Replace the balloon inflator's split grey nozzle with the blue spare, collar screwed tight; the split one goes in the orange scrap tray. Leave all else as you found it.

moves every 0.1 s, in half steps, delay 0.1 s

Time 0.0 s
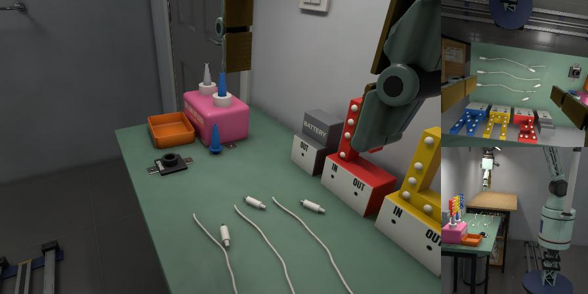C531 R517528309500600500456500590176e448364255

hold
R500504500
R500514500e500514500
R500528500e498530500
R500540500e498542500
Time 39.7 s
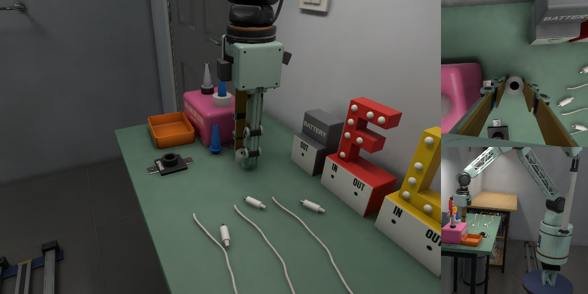C531 R516589385500600500526500403051e462432308

hold
R500488500
R500468500
R496440502500498500480
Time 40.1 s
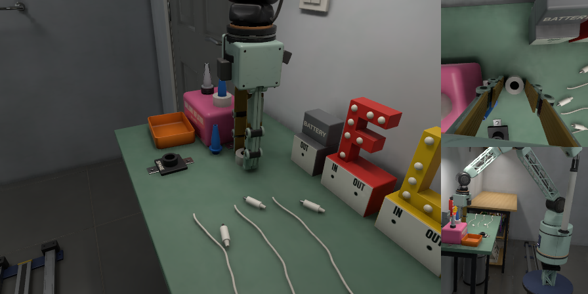C531 R516588385500600500526500403058e462432308

R486416505500496500500
R475400508500496500500
R467394512500494500500
R463394517498492502500
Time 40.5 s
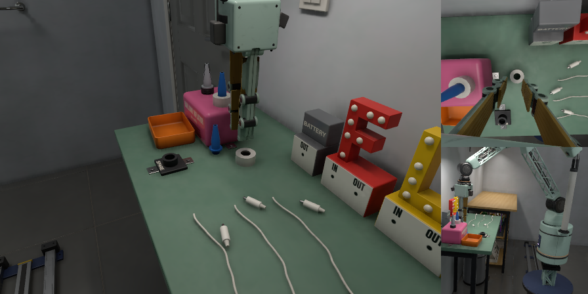C531 R512569386501600501528501404038e456425303

R458394521498492502500
R456404533498492502500
R448416551498492502500
R447442575498492502500
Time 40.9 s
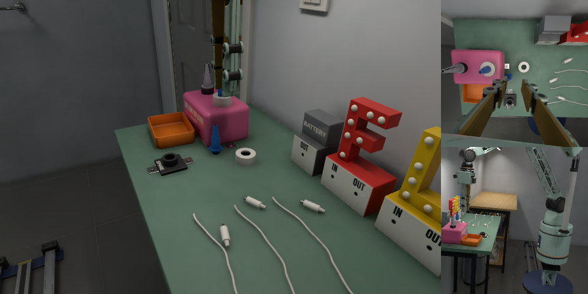C531 R503548392501600501534500406038e448418298

R446468590500492502500
R451490601500490502500
R457504607500490502500
R472510608502492500500
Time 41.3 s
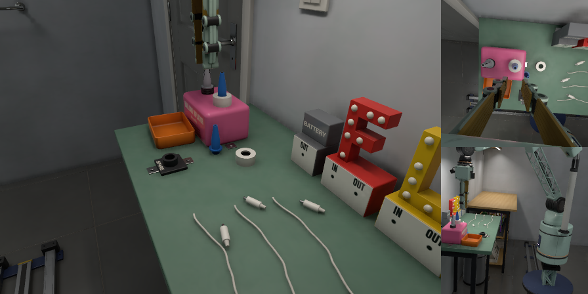C531 R493541411500600499540499408038e443423307

R495514606502494500500
R510528587
R514546559504498502500
R510558531504498500500
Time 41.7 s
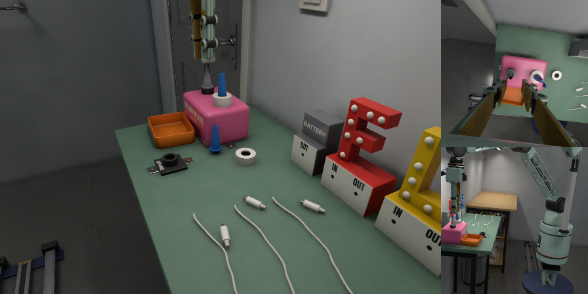C531 R492545430500600498543498410038e444437324

R505564512
R502564504
R500552500
R500534500
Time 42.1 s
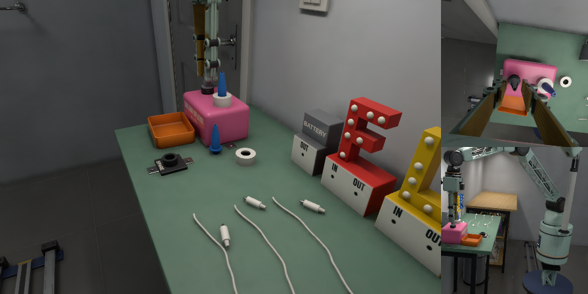C531 R493557433500600499544499410038e447443329

R500516500
hold
hold
R500502500500500500474
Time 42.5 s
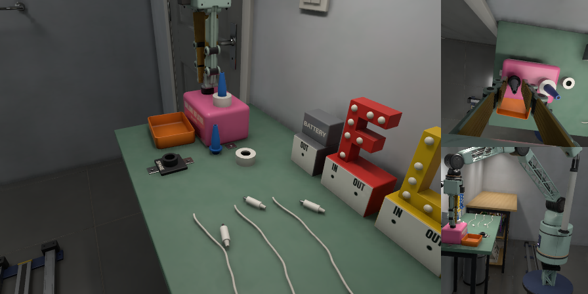C531 R493560433500600500544500410038e447444329

hold
hold
hold
hold
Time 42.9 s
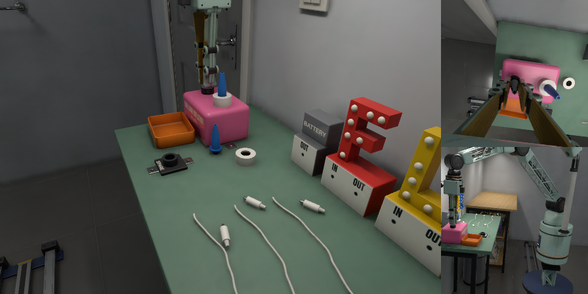C531 R492561433500600500544500410020e447444329

hold
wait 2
R500482500500500500490
R498464498
R487460491500498500500
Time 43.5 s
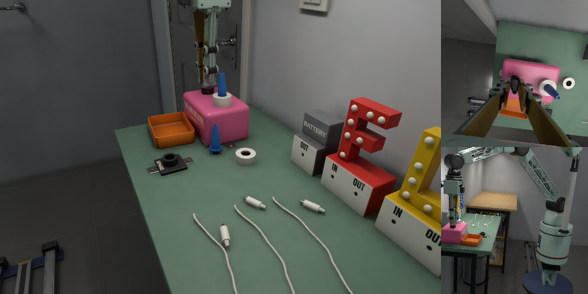C531 R493560433500600500544500410019e447443329

R471476480
R448496466500496500500
R431512455500494500500
R423536451500494500500
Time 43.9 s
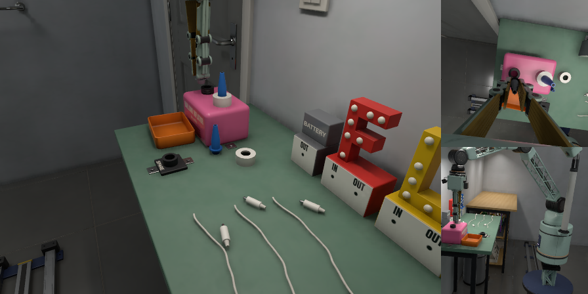C531 R487554429500600500545500411019e443437324

R429552451498494502500
R441564460498494502500
R452564469
R471556480498498502500
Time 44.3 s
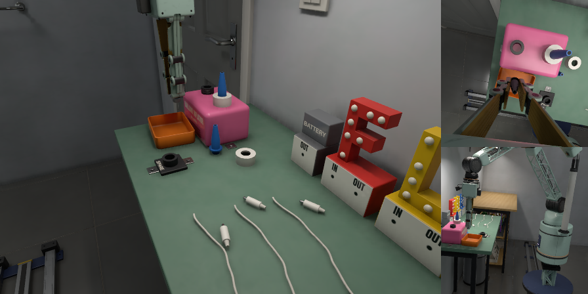C531 R472564419501600501550500413019e434429318

R489540491
R498520498
R500508500500498502500
hold
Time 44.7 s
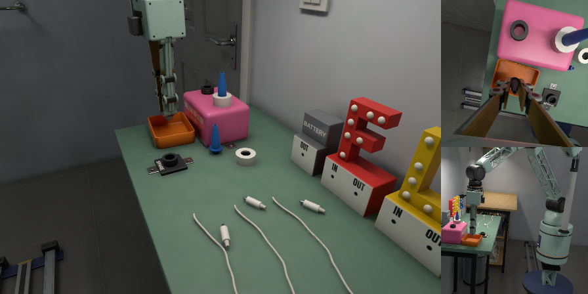C531 R468574416500600500550500414019e434430320

hold
R498512500
R498528500
R500542500
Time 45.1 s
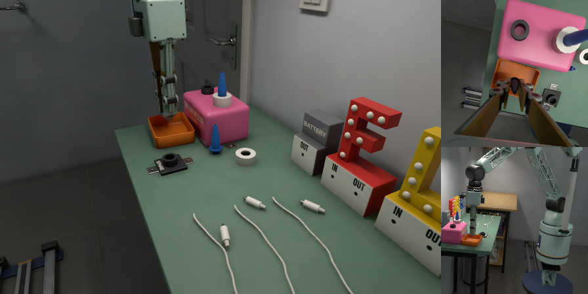C531 R468574416500600500551500414019e434430320

R500544500
R500536500
R500526500
R500510500
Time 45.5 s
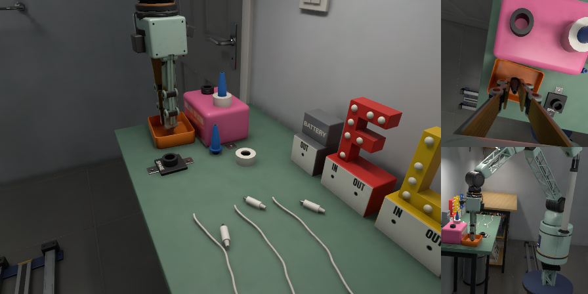C531 R468583416500600500551500414019e435433323

hold
hold
R500500500500500500519
hold
hold
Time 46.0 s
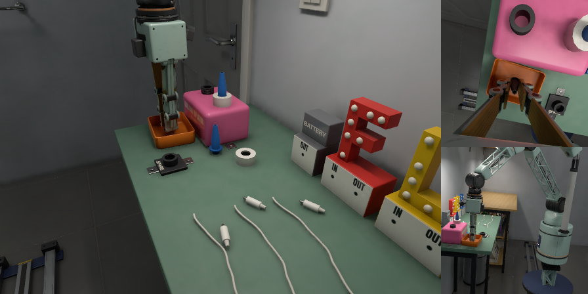C531 R468584416500600500551500414019e435434324

hold
hold
hold
R500490500
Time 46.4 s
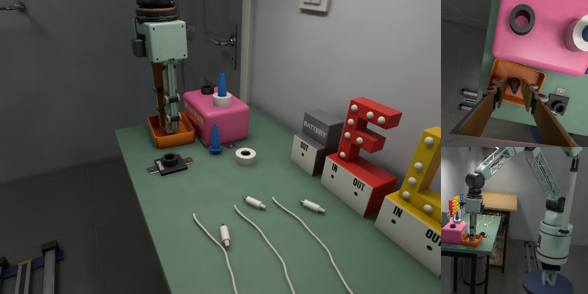C531 R468584416500600500551500414039e435434324

R500470500
R500446500500502500500
R500432498500506500500
R507432490500520500507
